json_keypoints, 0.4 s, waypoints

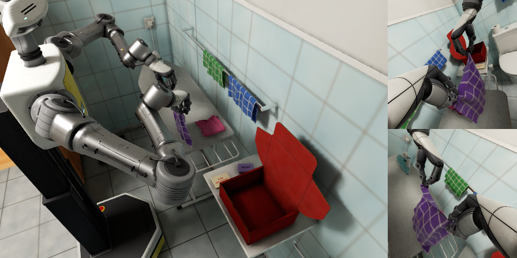R 516 -84 304, 14 10 -99, 81 56 17, 0, tips 18 48 133, 25 60 136, 7 58 135, -11 54 131. L 519 106 297, 11 -13 -99, -64 75 -17, 0, tips 19 -51 132, 26 -61 136, 6 -56 133, -11 -55 131. Base. Camera 283 -881 999, 24 67 -70, 92 -39 -6
{"right": {"points": [498.7, -95.5, 421.9, 507.4, -89.4, 301.9, 523.7, -78.2, 305.3], "thumb": [18.2, 47.9, 132.7], "index": [25.1, 59.7, 135.5], "middle": [6.5, 58.4, 134.6], "ring": [-11.1, 54.5, 131.5]}, "left": {"points": [506.4, 122.0, 414.8, 513.1, 113.7, 294.9, 525.8, 98.7, 298.3], "thumb": [18.9, -51.3, 131.7], "index": [26.3, -60.7, 135.8], "middle": [5.7, -56.2, 132.6], "ring": [-11.1, -55.3, 131.0]}, "base": [0.0, 0.0, 0.000]}

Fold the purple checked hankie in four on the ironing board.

{"right": {"points": [499.1, -94.4, 422.3, 507.8, -88.4, 302.4, 524.0, -77.2, 305.8], "thumb": [19.2, 63.8, 125.6], "index": [22.6, 47.2, 130.5], "middle": [6.3, 53.6, 132.5]}, "left": {"points": [507.5, 123.7, 414.8, 514.1, 115.3, 294.8, 526.9, 100.3, 298.3], "thumb": [19.8, -63.5, 125.5], "index": [23.1, -48.0, 130.8], "middle": [5.7, -55.9, 132.9]}}
